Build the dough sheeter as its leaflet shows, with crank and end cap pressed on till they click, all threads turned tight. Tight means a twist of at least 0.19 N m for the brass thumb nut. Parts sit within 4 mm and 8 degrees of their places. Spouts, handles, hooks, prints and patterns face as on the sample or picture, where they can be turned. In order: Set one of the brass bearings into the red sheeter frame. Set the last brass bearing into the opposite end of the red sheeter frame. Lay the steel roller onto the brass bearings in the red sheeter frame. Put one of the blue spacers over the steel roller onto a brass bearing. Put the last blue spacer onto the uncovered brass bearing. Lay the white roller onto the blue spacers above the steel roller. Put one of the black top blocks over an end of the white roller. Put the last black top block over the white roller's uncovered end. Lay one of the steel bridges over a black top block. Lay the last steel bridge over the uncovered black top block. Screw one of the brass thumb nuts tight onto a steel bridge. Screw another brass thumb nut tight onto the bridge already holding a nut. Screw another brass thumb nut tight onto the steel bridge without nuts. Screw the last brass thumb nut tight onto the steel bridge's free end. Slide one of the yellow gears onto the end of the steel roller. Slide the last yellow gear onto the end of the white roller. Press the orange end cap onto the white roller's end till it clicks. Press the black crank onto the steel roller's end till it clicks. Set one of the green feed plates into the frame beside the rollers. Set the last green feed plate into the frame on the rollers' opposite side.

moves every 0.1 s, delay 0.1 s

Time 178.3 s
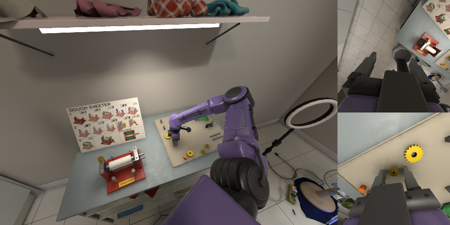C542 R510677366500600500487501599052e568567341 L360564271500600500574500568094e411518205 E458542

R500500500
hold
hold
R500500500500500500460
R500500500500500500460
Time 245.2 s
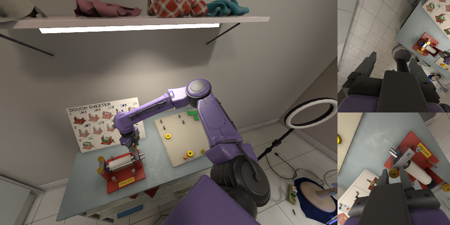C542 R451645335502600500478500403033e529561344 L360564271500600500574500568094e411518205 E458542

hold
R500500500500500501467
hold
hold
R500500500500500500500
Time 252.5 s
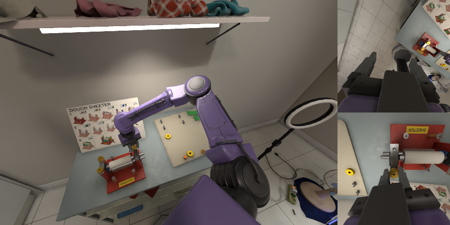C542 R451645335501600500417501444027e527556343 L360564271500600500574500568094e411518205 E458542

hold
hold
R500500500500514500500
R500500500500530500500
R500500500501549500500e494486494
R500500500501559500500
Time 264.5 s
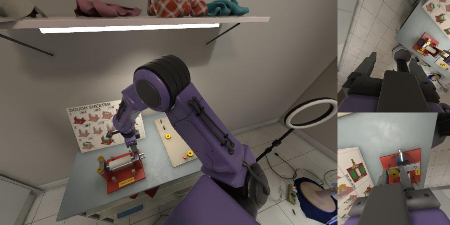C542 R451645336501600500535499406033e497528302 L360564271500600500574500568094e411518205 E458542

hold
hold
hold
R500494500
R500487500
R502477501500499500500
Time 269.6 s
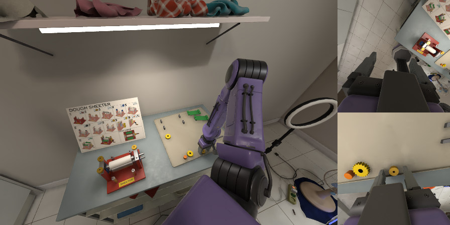C542 R558676347500600499592500538051e558538333 L360564271500600500574500568094e411518205 E458542

hold
hold
R500500499500500500460
R500500499500500500460
R500500499500500500464
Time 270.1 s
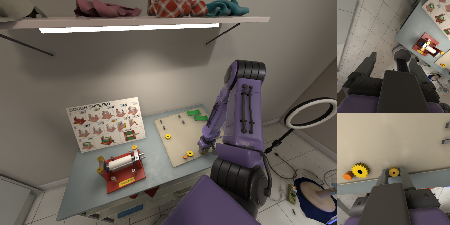C542 R558677347500600500593500538026e557539334 L360564271500600500574500568094e411518205 E458542

hold
R500500500
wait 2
R500494500
R500487500
R500472500
R499459500500499500500
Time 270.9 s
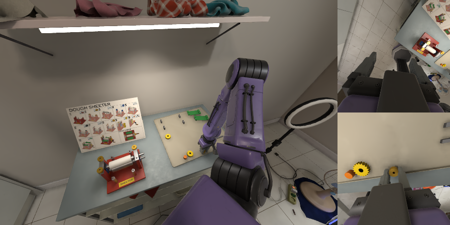C542 R558674347500600500593500538026e558537333 L360564271500600500574500568094e411518205 E458542

R498446501500497500500
R495440503500495500500
R491446506500490500500e500465457
R486457510500484500500e491475470
R477473514499475500500e483487488
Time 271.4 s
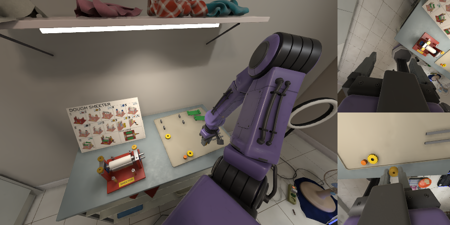C542 R555652349500600500589500545026e560521316 L360564271500600500574500568094e411518205 E458542

R469485519499466500500e480495500
R459492520500457500500e484501507
R452494519500450501500e491504509
R446492512500446501500e496504508
R442491505500445501500e497505507
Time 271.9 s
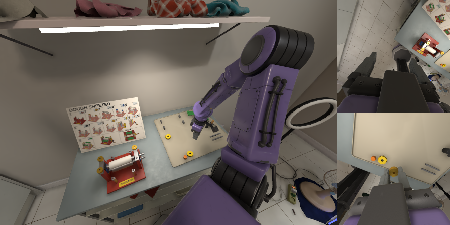C542 R540645356500600500548500588026e553518314 L360564271500600500574500568094e411518205 E458542

R440490497500444501500e497504506
R438489491500444500500e497504506
R439488486500444500500e497504507
R439487483500444501500
R441487481500444501500
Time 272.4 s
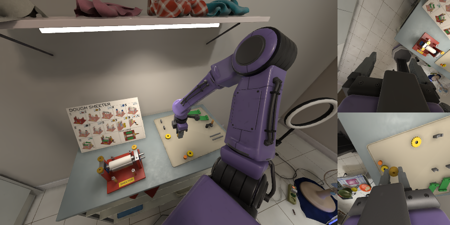C542 R511640353501600500457501590026e551520318 L360564271500600500574500568094e411518205 E458542

R442488479500444501500
R444488477500444501500
R446490475499444501500
R449491474499444500500
R452493474499444500500
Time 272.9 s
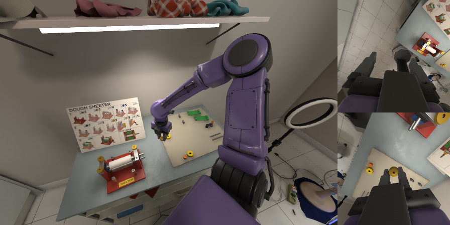C542 R486635343501600500403501526026e546525324 L360564271500600500574500568094e411518205 E458542

R455494472499444501500
R458495472499444501500
R462497471499444501500
R465498472500445501500
R469499473500448500500
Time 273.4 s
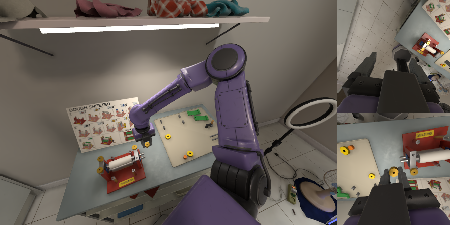C542 R468633331501600500417500444026e537531330 L360564271500600500574500568094e411518205 E458542

R472499476500452500500
R477500479499459500500
R482503484499467501500e488514508
R488510489499477501500e489514508
R493518493500485501500e488514507
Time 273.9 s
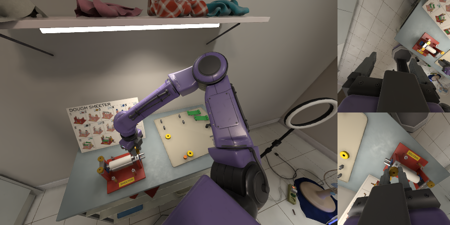C542 R458634322501600500464500407026e529537333 L360564271500600500574500568094e411518205 E458542

R496519496500492500500e489511505
R498515498
R499508500
hold
R501501500
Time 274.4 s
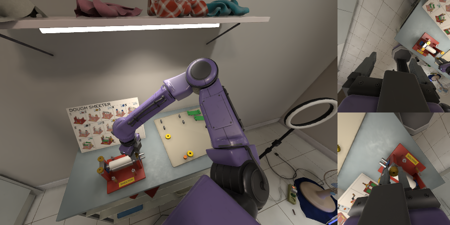C542 R457640321501600500470500404026e526540335 L360564271500600500574500568094e411518205 E458542

hold
hold
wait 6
R500502500
R500504500
R500506500
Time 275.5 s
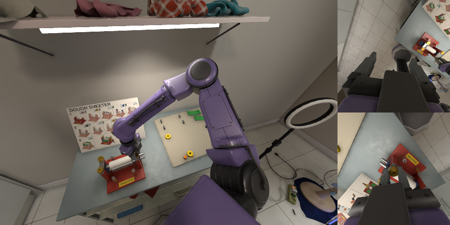C542 R457640321501600500470500405026e526540335 L360564271500600500574500568094e411518205 E458542

R500506500
R500506500
R500505500
R500504500
hold
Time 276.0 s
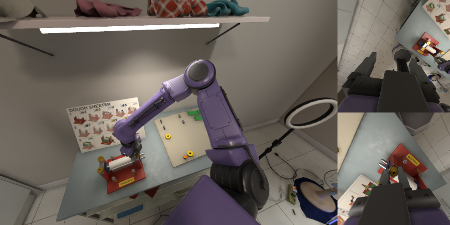C542 R457643321501600500470500405026e525541335 L360564271500600500574500568094e411518205 E458542

R501502499
hold
hold
R501502500500514500500
R501502500500529500500
R501502500500547500500
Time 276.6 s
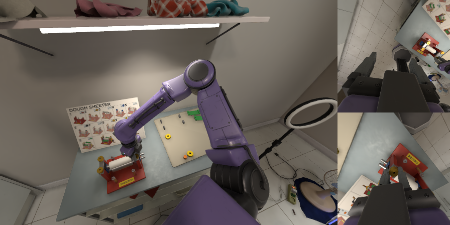C542 R457643321500600500457500409025e524540334 L360564271500600500574500568094e411518205 E458542

R501502499500556500500
R501502499500562500500
R501502499500564499500
R501502499500565499500e483482477
R500502499500565499500
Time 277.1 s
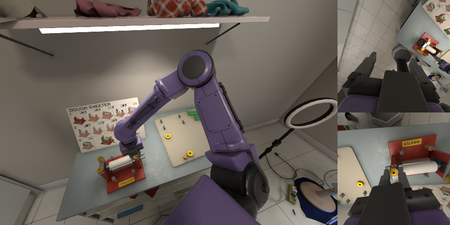C542 R457643321500600500405500468025e519532327 L360564271500600500574500568094e411518205 E458542

R500502499500565500500
R500502499500565500500
R500502499500565499500
R500502499500565499500
R500502499500564499500
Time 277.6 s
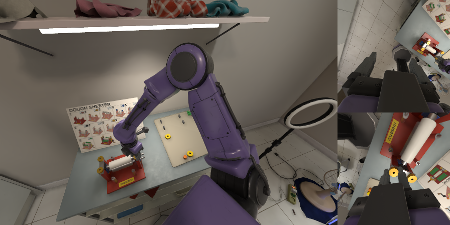C542 R457643321500600500426500568025e510524313 L360565271500600500574500568094e411518205 E458542

R500502499500564500500
R500502500500564500500
R500502500500565500500
R500502500500565499500
R500502500500565499500
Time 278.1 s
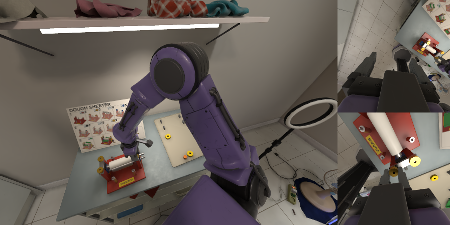C542 R457643321500600500514500599025e504522301 L360565271500600500574500568094e411518205 E458542

R500502500500565500500e486501477
R499502500501565500500e491501484
R499502500501565500500e495502492
R500502500500565500500e497501497
R500502500500564500500e498501499
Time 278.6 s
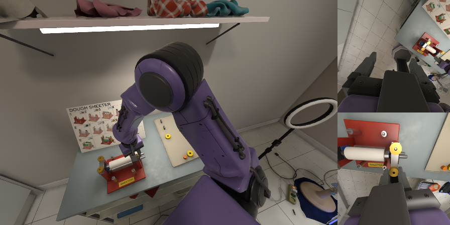C542 R457643321500600500585500552025e500521295 L360564271500600500574500568094e411518205 E458542

R500502500500564500500e498501500
R500502500500564500500e499501500
R500502500500564500500e498502499
R500502500500558500500e498502499
R500502500500548500510e499501502
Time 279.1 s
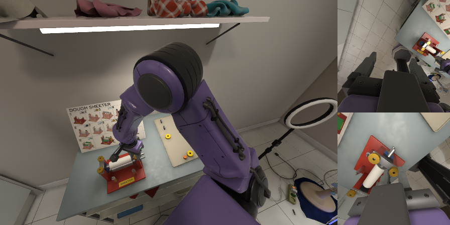C542 R457643321500600500588500452025e500522294 L360564271500600500574500568094e411518205 E458542

R500502500500530500508
hold
R500500501500504500500
hold
hold
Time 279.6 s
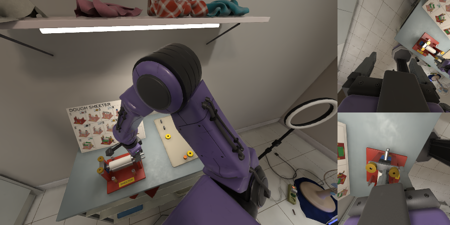C542 R457644321500600500572500431033e500522294 L360565271500600500574500568094e411518205 E458542

hold
hold
R500500500500485500500
R500500500500469500500
R501500499500450500500e512501522
R501500499500440500500
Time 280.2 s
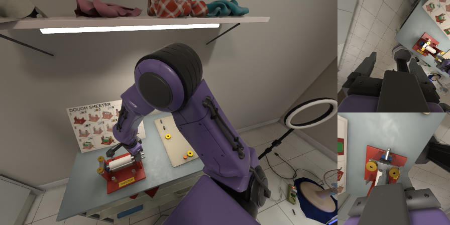C542 R457644321500600500582500442033e500522296 L360565271500600500574500568094e411518205 E458542

R501500500500434500500
R500500500500433500500
R500500500499433500500e517508532
R500500500499433500500
R500500500500433500500
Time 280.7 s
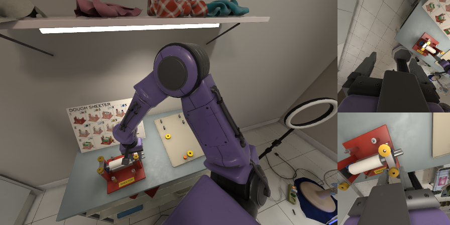C542 R457644321500600499590500544033e509524311 L360564271500600500574500568094e411518205 E458542

R500500501500432500500e518513531
R500500500500433500500
R500500500500433500500
R500501500500433500500e519520530
R500501500500432500500
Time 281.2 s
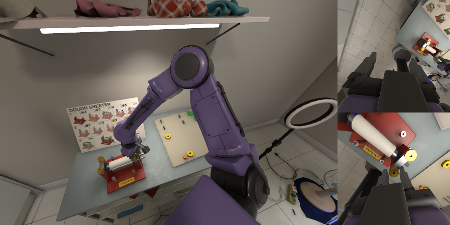C542 R457644321500600500519500598033e515529321 L360564271500600500574500568094e411518205 E458542

R500500500500432500500
R500500500500433500500
R500500500499433500500e516523522
R500500500499433500500
R500500500500432500500e515526520
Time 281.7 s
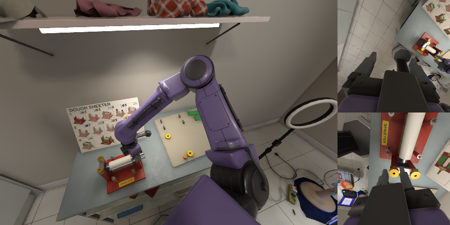C542 R457644321500600500425501567033e522538332 L360564271500600500574500568094e411518205 E458542

R500500500500432500500
R500500499500432500500
R500500500499433500500
R500500500499433500500e510522512
R500500500499432500500
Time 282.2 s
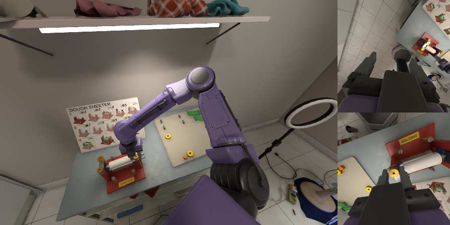C542 R457644321501600500405501470033e528548339 L360564271500600500574500568094e411518205 E458542

R500500500500432501500
R500500499500433501500e508520508
R500500499500440501500
R501501499500451500500
R500500500500469500500
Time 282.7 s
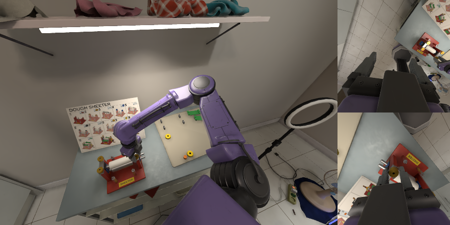C542 R457643321500600500475500403033e531557344 L360564271500600500574500568094e411518205 E458542

hold
R500500500
R500500500499500500467
hold
hold
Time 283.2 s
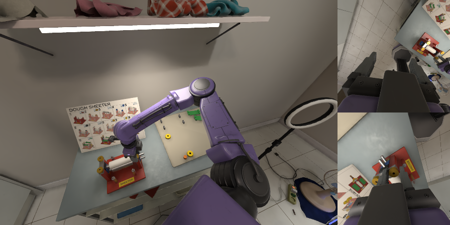C542 R457644321500600500502500400026e532559344 L360564271500600500574500568094e411518205 E458542

R500500499500500500500
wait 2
R500500499500515500500
R500500499500531500500e498494498
R500500500500550500500
R500500500500560500500
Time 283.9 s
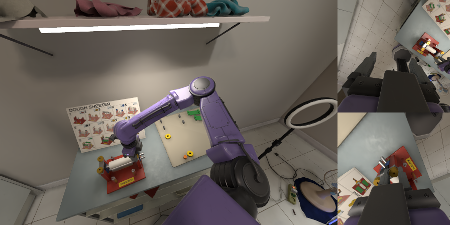C542 R457644321500600500487500401026e531558344 L360564271500600500574500568094e411518205 E458542

R500500500500566500500e493482493
R500500500500567499500
R500500500500568499500e492481491
R500500500501568499500
R500500500501568499500e490479488
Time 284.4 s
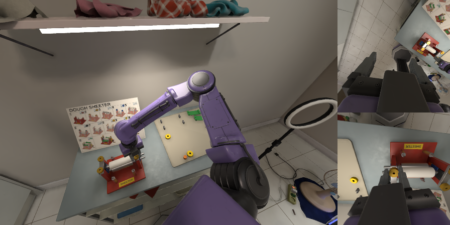C542 R457644321500600499407500463026e528548340 L360564271500600500574500568094e411518205 E458542

R500500500501568499500
R500500500500568499500
R500500500500568499500e487477482
R500500500500568499500
R500500500500568499500e485478479
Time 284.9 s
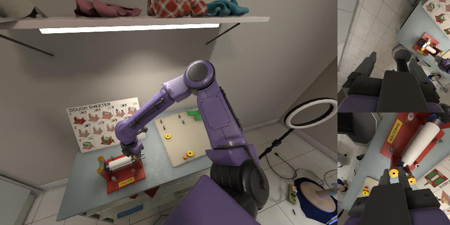C542 R457644321500600500421500561026e523538333 L360564271500600500574500568094e411518205 E458542

R500500500500568499500
R500500500500568499500e483479476
R500500500500568499500
R500500500500567499500
R500500500500567499500e482483471
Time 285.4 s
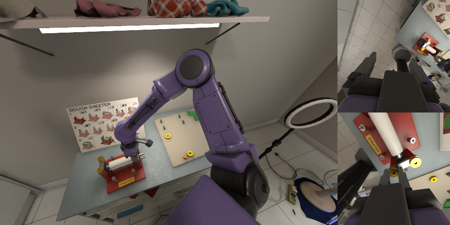C542 R457644321500600499512501599026e515529322 L360564271500600500574500568094e411518205 E458542

R500500500501567500500
R500500500501568500500
R500500500501568499500e482489470
R500500500501568499500
R500500500501567499500
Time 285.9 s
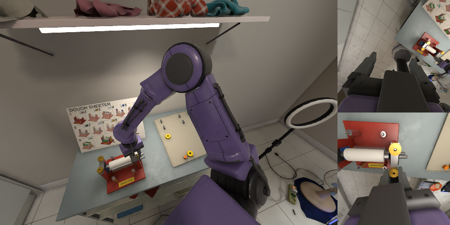C542 R457644321500600499587500549026e509524311 L360564271500600500574500568094e411518205 E458542

R500500500501567499500
R500500500501566499500
R500500500501560499500
R500499500500549499510e489499481
R500499500500531499507
